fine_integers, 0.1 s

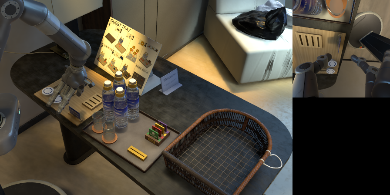R 378 243 912, -21 7 -97, -69 -72 10, 58, tips 0 -42 176, 30 124 157, 0 40 178, -30 125 157. Base. Camera 486 -960 1934, 15 74 -66, 98 -18 2
37823,24316,91210,28754,-11741,-3538,5835,0,-4177,17561,3034,12443,15721,0,3989,17827,-3034,12458,15716,0,0,0

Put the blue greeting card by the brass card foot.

37435,24715,87938,28387,-13106,-3617,5930,0,-4246,17567,3034,12425,15778,0,3972,17831,-3034,12411,15734,-13,0,0
